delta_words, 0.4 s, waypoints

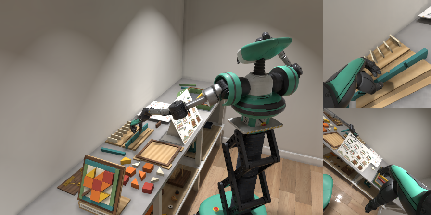R 623 563 1923, 1 100 -1, -95 1 32, 96, tips 15 -12 123, 21 106 124, 4 106 125, -13 107 122, -28 104 102. L -186 1033 1728, 0 100 0, 91 0 -42, 22, tips 15 -28 125, 24 -65 126, 6 -65 125, -10 -41 66, -22 -40 59. Base. Camera 1089, 0 43 90, 100 0 0

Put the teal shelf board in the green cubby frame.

R right 0t500500500i500500500m500500500r500500500l500500500 L down 16 tipaway 0 open 1t500500500i500500500r500500499l500500499 B500500500
